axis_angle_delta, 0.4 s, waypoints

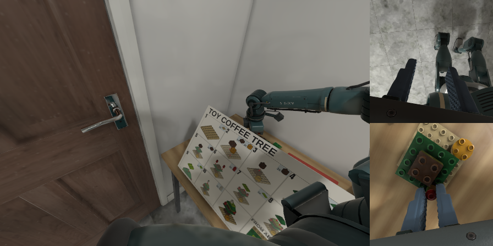R 416 -499 71, -12 -19 -97, -84 54 0, 15. L 284 270 500, 0 -1 -100, -7 -100 1, 42. Base. Camera 107 -30 554, 71 -28 -65, -37 -93 0

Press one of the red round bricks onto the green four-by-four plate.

right position: -0.1 -0.2 -1.6; rotation: 0.54 0.57 -0.61 0.2; gripper: 0.0
left position: 0.1 -0.1 0.0; rotation: 0.54 0.83 0.14 0.1
base: 0.0 0.0 0.0
